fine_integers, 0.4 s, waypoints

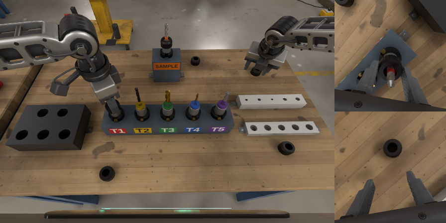R 593 -345 71, 33 -18 -93, -47 -88 0, 57. L 389 161 130, 0 0 -100, 85 53 0, 41. Base. Head 0 57. Camera 110 -1 518, 54 0 -84, 0 -100 0
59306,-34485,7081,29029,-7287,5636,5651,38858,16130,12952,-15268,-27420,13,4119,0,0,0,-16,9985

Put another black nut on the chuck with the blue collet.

64297,-38759,5723,28511,-7064,7192,5640,38943,16229,12846,-25714,-18030,43,89,-21,8,-2,-8,9971
